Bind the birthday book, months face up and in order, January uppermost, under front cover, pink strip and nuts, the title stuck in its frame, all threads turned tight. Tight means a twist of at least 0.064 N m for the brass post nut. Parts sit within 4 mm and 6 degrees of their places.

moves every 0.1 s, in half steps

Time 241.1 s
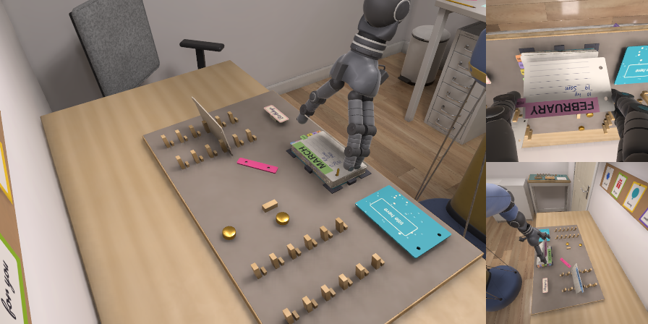C541 R541618401472594479542493410152t500405674i515582678m485594676e537493513

R477546492509500483500
R488536499507500488500
R496518502
R502506500500500498500
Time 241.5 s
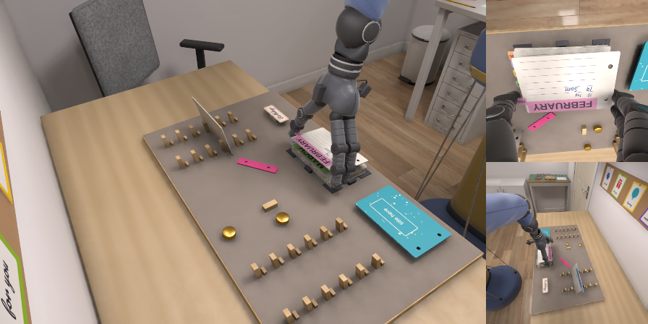C541 R537627401481597484541493409152t500405674i515582678m485594676e535499511

hold
R502496500
hold
hold
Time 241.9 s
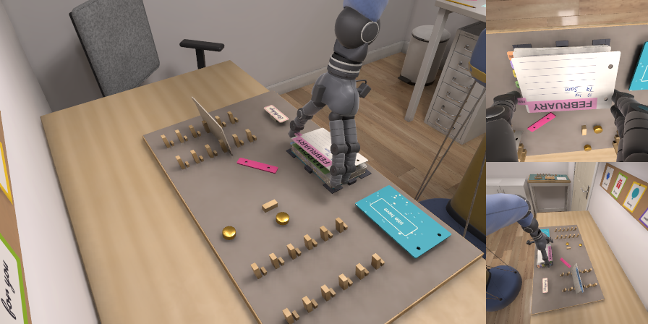C541 R537627401481597484541493409152t500405674i515582678m485594676e535500512

hold
R506500504
R507502511
R505504508e500502504
R504502502
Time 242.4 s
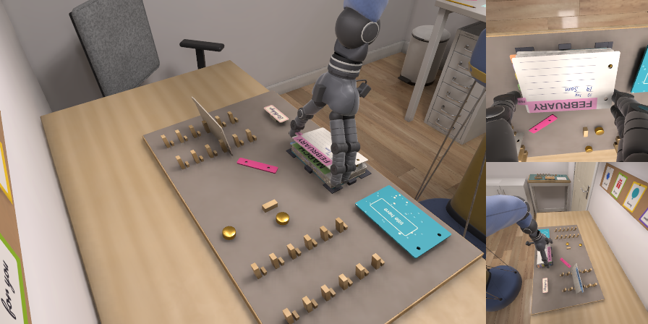C541 R538628402481597484541493409152t500405674i515582678m485594676e534500513

R502504498
R502510500
R502516500
R502516500
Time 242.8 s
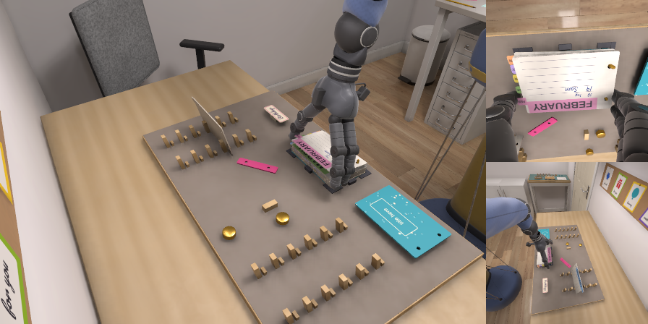C541 R538630402481597484541493409152t500405674i515582678m485594676e534501512

R504510500
R504504500
hold
hold
hold
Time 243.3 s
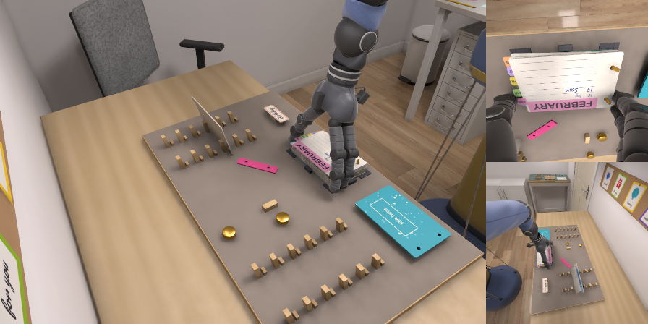C541 R538632402481597484541493409152t500405674i515583678m485594676e534502512

R502498498t500503501i500496501
R502496498t500501500i500500501
Rt500498500i500501500m500502499
Rt500497500i500502500m500503498
Rt500496499i500503500m500505497
R502494500t500494497i500512497m500508495
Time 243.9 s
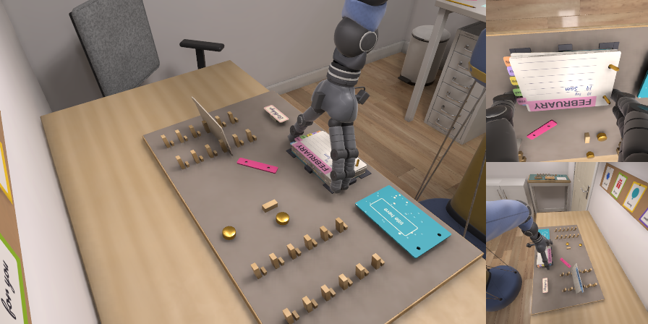C541 R538631402481597484541493409152t500402673i515586678m485596675e534502512

R502484500t500490493i500518491m500513491
R504468500t500492495m500509494
R502440500500500502500t500496497i500509494m500503498e513468513
R498416506500500504500t500500499m500498501e520452522
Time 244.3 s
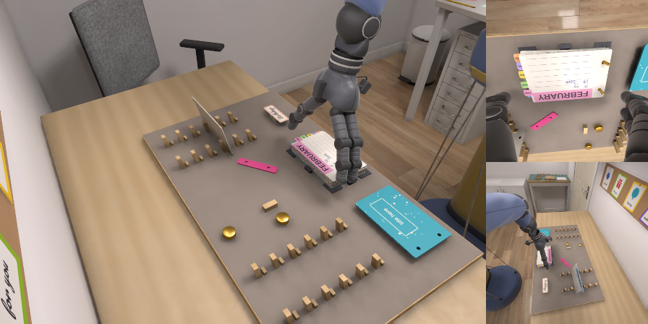C541 R537623402480597484541493409152t500393668i515603670m485606668e535498513

R482410523499500514500t500501500
R463420541496500524500
R446434556494498530500
R433446559494496532500e516486581
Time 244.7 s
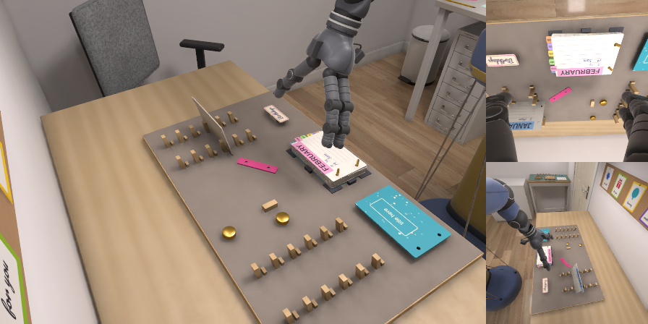C541 R528608412465591480543497410152t500394668i515604669m485605669e540490525

R420464552494496528500e510506579
R411478541494498522500e504522579
R401492533493498514500e498538576
R398500526493498510500e495546570
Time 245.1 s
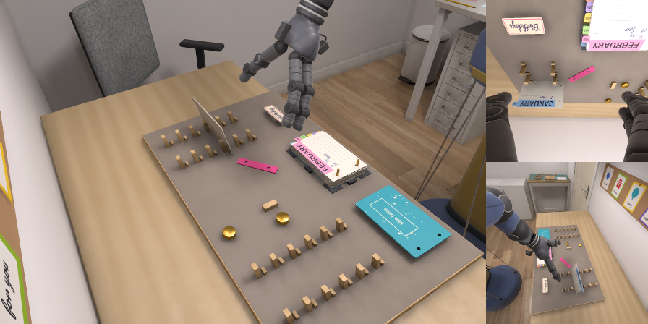C541 R508604420454585474546498411152t500394668i515604669m485605669e541492541

R396506522491498507500e495548564
R396508522491498507500e496548556
R398506520492496505500e498544552
R406504519494496506500e497546544
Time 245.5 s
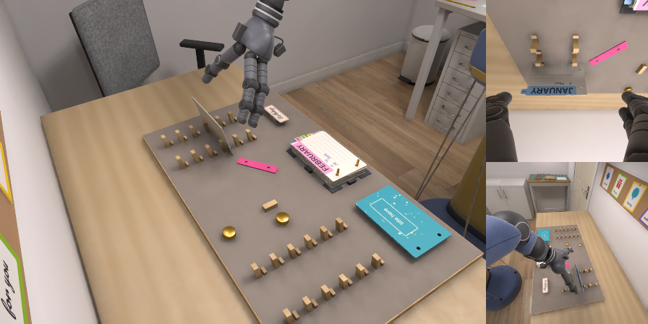C541 R486606424452582469548495412152t500394668i515604669m485605669e541501552

R429502515494498506500e493552536
R455500509e492554531
R480500504e493540517
R496498500
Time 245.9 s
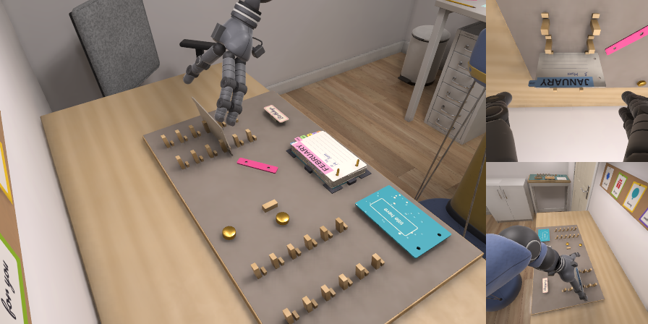C541 R477607426451581467549494413152t500394668i515604669m485605669e539509557

hold
hold
hold
R502498500
hold
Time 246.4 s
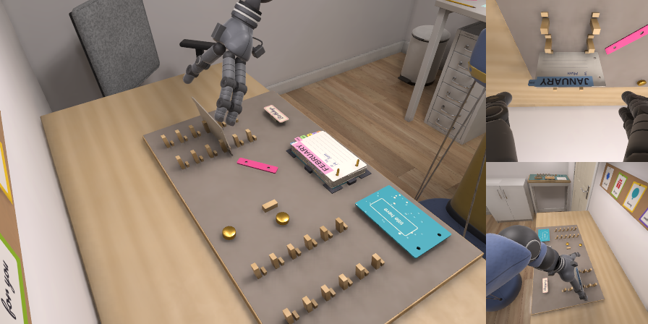C541 R477607426450580467548494413152t500394668i515604669m485605669e539509557

hold
R500512496t500505504i500497503m500497503
R498528496t500511507i500489507m500489507
R498540496500500498500t500506503i500496502m500496502
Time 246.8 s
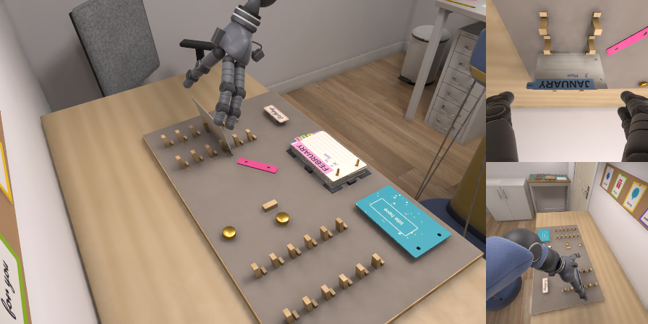C541 R476610425451580467548494413152t500398671i515601672m485601672e539511557

R498538496t500504502i500496502m500497502
R498534494t500503502i500496503m500496503e492516493
R500526494500498500500t500501501i500497502m500497502
R502514496t500503502i500496502m500495503
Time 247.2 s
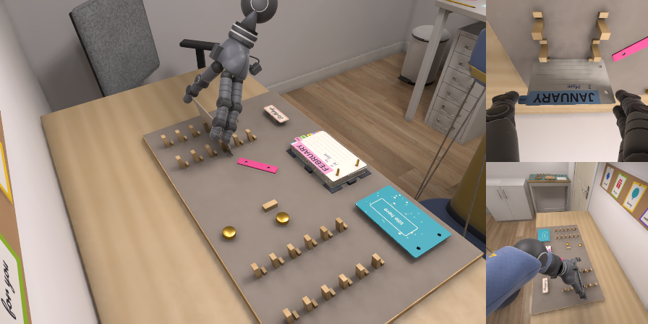C541 R475617424451581467548493413152t500403674i515596675m485597675e537514555

Rt500506502i500495502m500494502
Rt500502501i500499501m500498501
Rt500504502i500497502m500496502
Rt500500501i500497500m500495502
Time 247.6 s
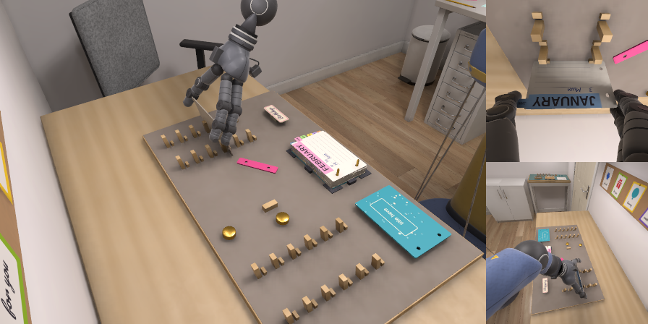C541 R475618424452581466549493413152t500406675i515593677m485592677e537514555

Rt500499500i500494502
Rt500493496i500494501
Rt500492495i500490503
Rt500492495i500490503
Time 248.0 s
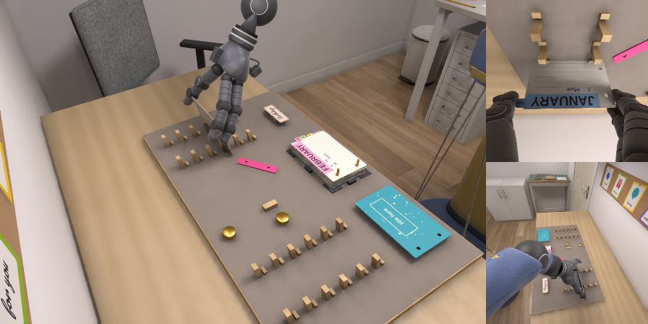C541 R475618424452581466549493413152t500402673i515587678m485588678e537514555

Rt500498498i500492502
Rt500504502i500494502
Rt500507503i500495501
Rt500508504i500494501
Rt500509504
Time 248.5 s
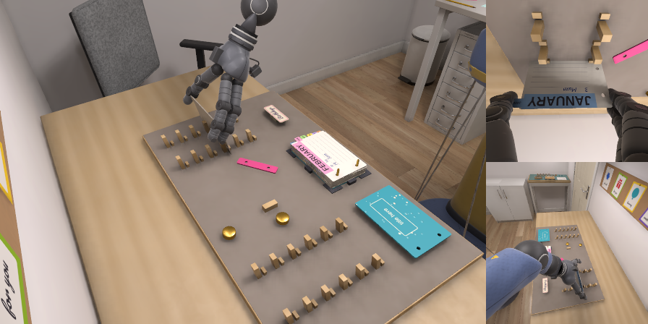C541 R475618424452581467549493413152t500402673i515580680m485587679e537514555

Rt500509504
Ri500494502
Ri500493502
Ri500492502
R502492496
R500484496
R496462494
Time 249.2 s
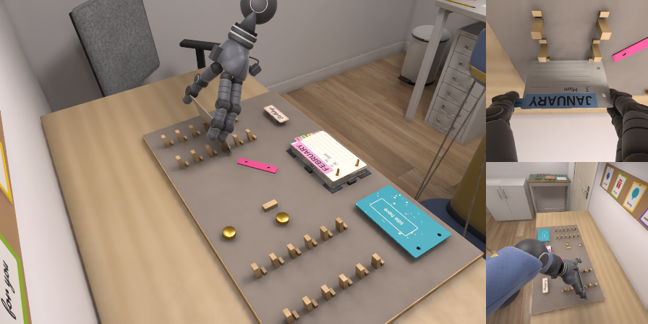C541 R475617424452581467549493413152t500404673i515581680m485587679e537514555

R496440494
R505424490e508470497
R519422485e510464495
R554444480e507470490
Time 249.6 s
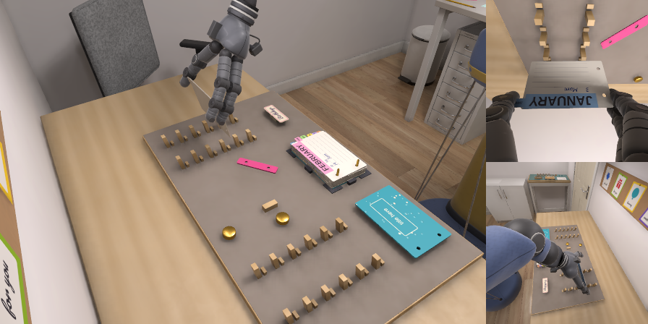C541 R477602422452581466549493413152t500404673i515581679m485587679e539508554

R586470478e505478490
R606488478e501484486
R610496478e500484480
R610498476500500498500e498482474
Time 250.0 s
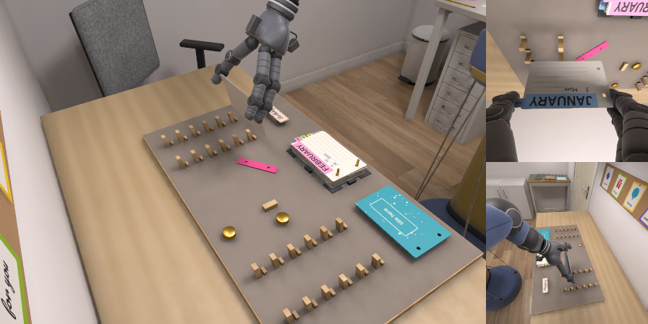C541 R498600418451581466549493413152t500404673i515581679m485587679e540503551

R610500476e498480468
R610500476502500496500e499476462
R612502476502498494500e499476456
R610502476502498494500e500474454
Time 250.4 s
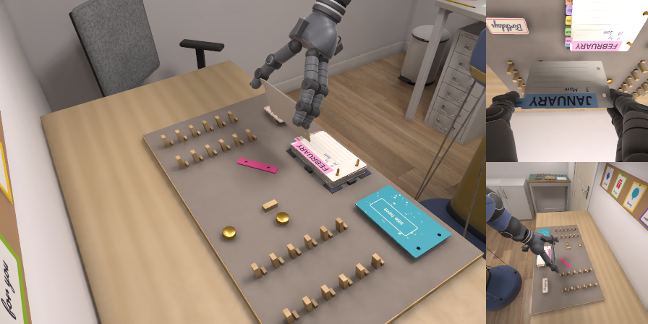C541 R520601413453582467549493413152t500404673i515581679m485587679e540496543

R610502476502498494500
R610502476503498492500
R610504476503500492500
R600514480503500492500e501478434
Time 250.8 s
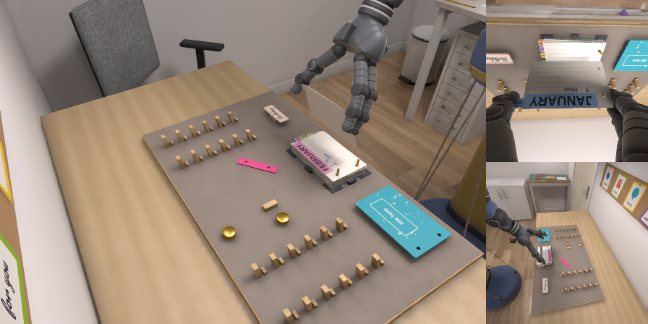C541 R540602409457584468549492413152t500404673i515581679m485587679e540490530

R582526478505498490500
R530538476509498487500
R480544472511500483500
R446546468511500481500
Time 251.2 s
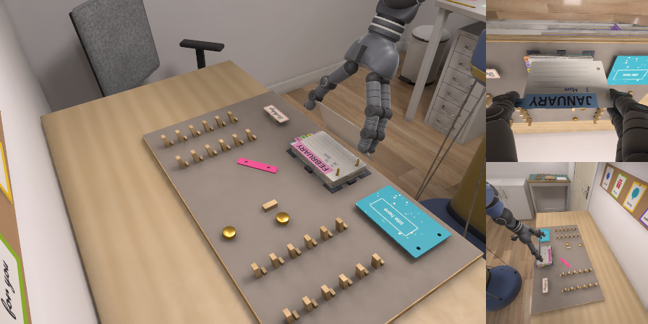C541 R546611404465590473548493413152t500404673i515581679m485587679e538491519

R440546465512500479500e481544485
R452550470511500481500e482542479
R465552479511500483500e484538475
R479546492507500486500
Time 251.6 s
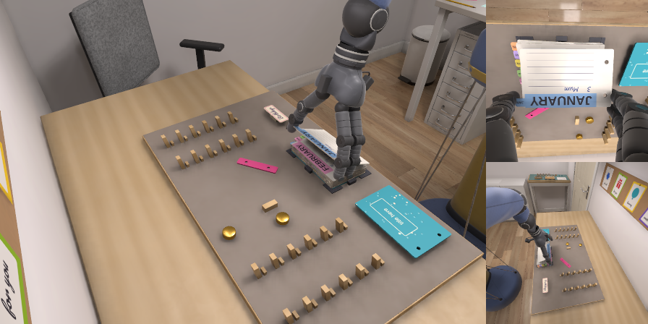C541 R537622398479596481548494412152t500404673i515581679m485587679e535499513

R488536501505500490500
R496518504
R502506502
hold
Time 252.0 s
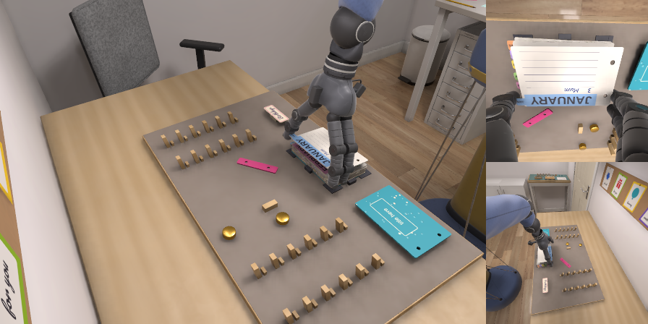C541 R535626399482597483547493412152t500404673i515581679m485587679e533503513

hold
hold
R504500504
R505504508
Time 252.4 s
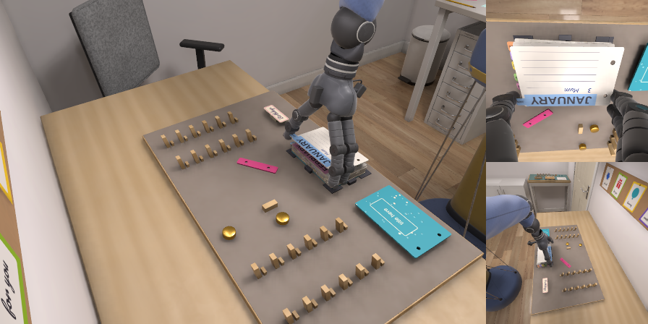C541 R536627400481597482547493412152t500404673i515581679m485587679e533503513

R505504508
R504502502
R504504500
R504510498
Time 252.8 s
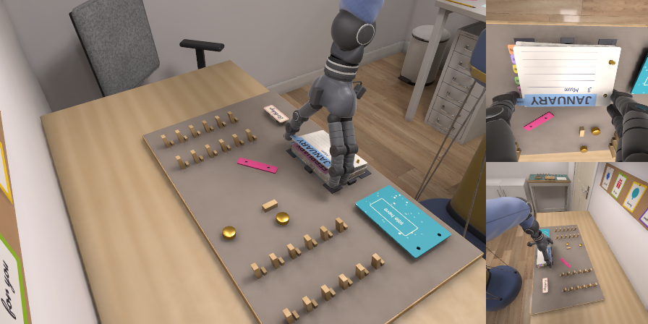C541 R536628401481597482547493412152t500404673i515581679m485587679e533504514

R502514498
R502514500
R502508500
hold
